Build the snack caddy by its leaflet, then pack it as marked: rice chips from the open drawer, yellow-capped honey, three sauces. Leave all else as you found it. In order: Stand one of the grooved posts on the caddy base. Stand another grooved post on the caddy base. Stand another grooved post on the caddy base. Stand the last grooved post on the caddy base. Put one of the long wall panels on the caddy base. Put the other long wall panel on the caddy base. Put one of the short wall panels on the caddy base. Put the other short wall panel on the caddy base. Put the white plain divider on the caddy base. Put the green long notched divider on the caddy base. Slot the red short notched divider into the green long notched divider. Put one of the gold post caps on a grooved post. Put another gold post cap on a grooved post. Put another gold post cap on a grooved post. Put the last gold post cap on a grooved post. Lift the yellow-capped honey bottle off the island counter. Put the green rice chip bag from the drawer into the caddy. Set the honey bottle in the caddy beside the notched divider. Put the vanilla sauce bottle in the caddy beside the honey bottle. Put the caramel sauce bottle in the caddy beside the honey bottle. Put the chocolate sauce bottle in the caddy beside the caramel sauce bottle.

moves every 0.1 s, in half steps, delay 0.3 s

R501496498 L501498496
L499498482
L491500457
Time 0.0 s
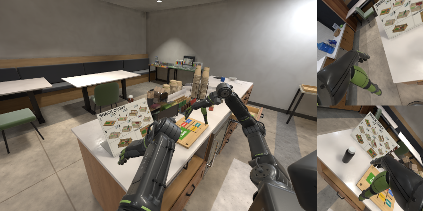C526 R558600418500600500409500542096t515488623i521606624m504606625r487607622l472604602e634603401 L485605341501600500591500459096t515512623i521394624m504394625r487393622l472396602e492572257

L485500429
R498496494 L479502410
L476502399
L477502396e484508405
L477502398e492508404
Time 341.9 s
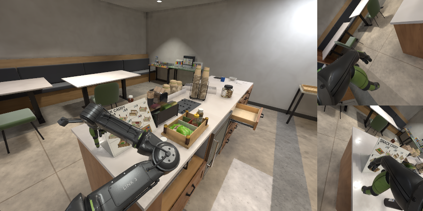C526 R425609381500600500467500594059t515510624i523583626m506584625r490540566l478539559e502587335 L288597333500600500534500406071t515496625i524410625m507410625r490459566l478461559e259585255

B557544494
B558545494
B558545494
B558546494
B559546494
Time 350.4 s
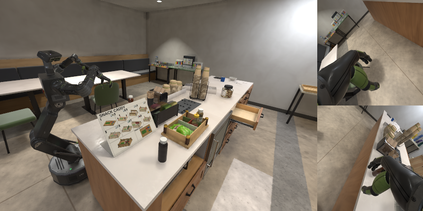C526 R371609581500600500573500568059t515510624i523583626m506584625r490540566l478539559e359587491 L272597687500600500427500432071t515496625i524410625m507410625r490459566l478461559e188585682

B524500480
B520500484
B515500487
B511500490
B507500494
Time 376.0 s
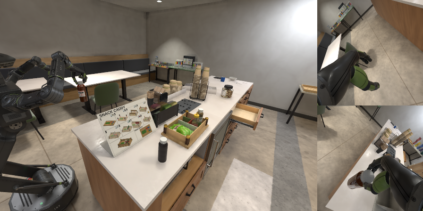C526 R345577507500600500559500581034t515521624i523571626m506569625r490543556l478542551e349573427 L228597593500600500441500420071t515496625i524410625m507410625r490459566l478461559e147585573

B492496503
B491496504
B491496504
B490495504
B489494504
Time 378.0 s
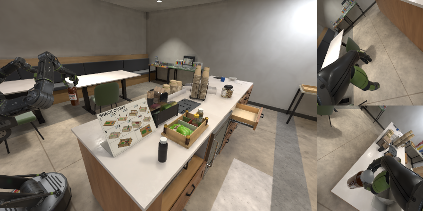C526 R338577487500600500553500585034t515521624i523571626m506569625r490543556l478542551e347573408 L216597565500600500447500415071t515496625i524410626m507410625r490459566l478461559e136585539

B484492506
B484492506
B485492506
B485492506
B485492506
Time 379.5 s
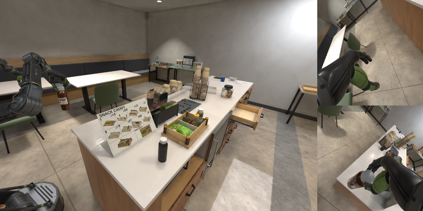C526 R333577468500600500547500588034t514521624i523571626m506569625r490543556l478542551e348573389 L205597536500600500453500412071t515496625i524410626m507410625r490459566l478461559e127585505

B488494505
B488494505
B489494505
B490495504
B490495504
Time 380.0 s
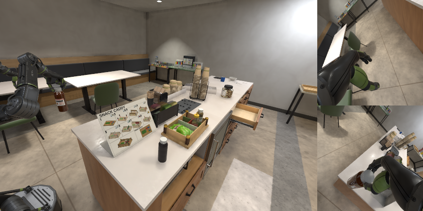C526 R332577462500600500545500589034t514521624i523571626m506569625r490543556l478542551e348573384 L203597528500600500454500411071t515496625i524410625m507410625r490459566l478461559e126585495

B491495504
B491495503
B492496503
B493496503
B493497503
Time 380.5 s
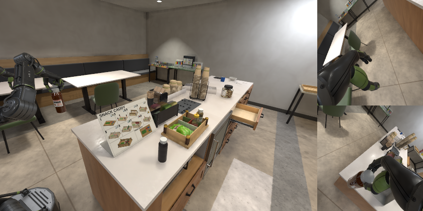C526 R331577458500600500544500590034t514521624i523571626m506569625r490543556l478542551e348573380 L201597522500600500456500410071t515496625i524410626m507410625r490459566l478461559e124585488

B494497502
B495497502
B496498502
B496498502
B497498501
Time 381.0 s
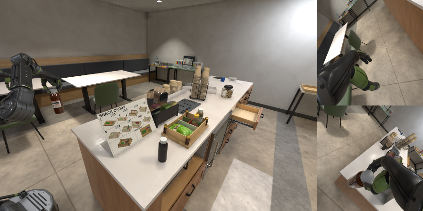C526 R330577455500600500543500590034t514521624i523571626m506569625r490543556l478542551e348573377 L199597517500600500457500410071t515496625i524410626m507410625r490459566l478461559e123585483

Rt504535488 B497499501
hold
hold
hold
hold
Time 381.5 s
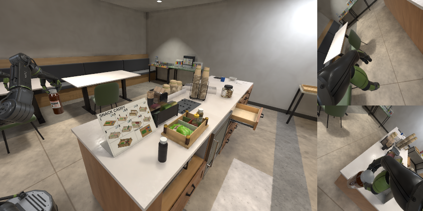C526 R330577454500600500542500591034t514521624i523571626m506569625r490543556l478542551e348573376 L199597515500600500457500410071t515496625i524410626m507410625r490459566l478461559e123585481

hold
hold
hold
hold
hold
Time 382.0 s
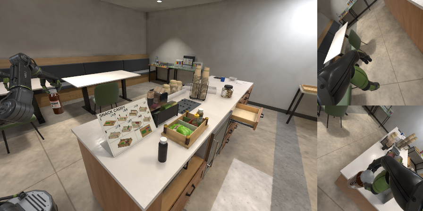C526 R330577454500600500542500591034t514521624i523571626m506569625r490543556l478542551e348573376 L199597516500600500457500410071t515496625i524410625m507410625r490459566l478461559e123585481

hold
B500499500
B499497501
B498493502
B496490502
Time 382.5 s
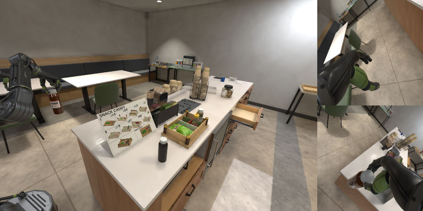C526 R330577454500600500542500591034t514521624i523571626m506569625r490543556l478542551e348573376 L199597516500600500457500410071t515496625i524410626m507410625r490459566l478461559e123585481

B495486502
B494483503
B494480505
B493477505
B491474506
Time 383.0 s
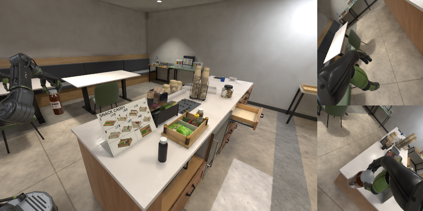C526 R334577450500600500541500591034t514521624i523571626m506569625r490543556l478542551e353573372 L202597511500600500458500409071t515496625i524410626m507410625r490459566l478461559e127585475

B490471506
Rt505535488i498479493 B490467507
B489464508
B487462508
B486459509
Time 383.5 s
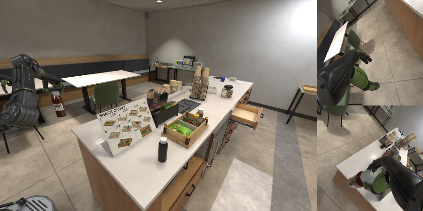C526 R344577442500600500539500592034t515521624i523571626m506569625r490543556l478542551e365573365 L211597500500600500460500408071t515496625i524410625m507410625r490459566l478461559e136585463

B486456509
B486454510
B485452510
B483449511
B483447512
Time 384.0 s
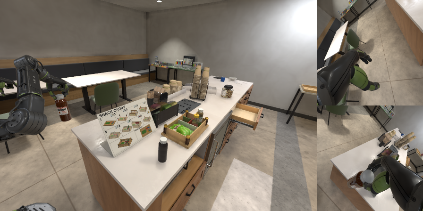C526 R360577430500600500536500593034t515521624i524570626m506568625r490543556l478542551e384573353 L225597483500600500463500407071t515496625i524410626m507410625r490459566l478461559e152585443

B482445512
B482443512
B481441513
B481439513
B480437513
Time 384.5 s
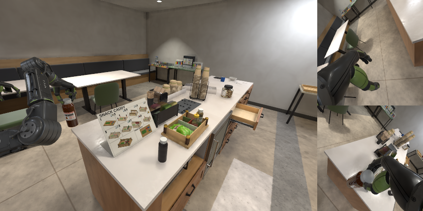C526 R381577415500600500532500595034t515521624i524570626m506568625r490543556l478542551e408573340 L243597462500600500467500405071t515496625i524410626m507410625r490459566l478461559e172585419

B480436514
B479436514
B479434514
B479433514
B479433515
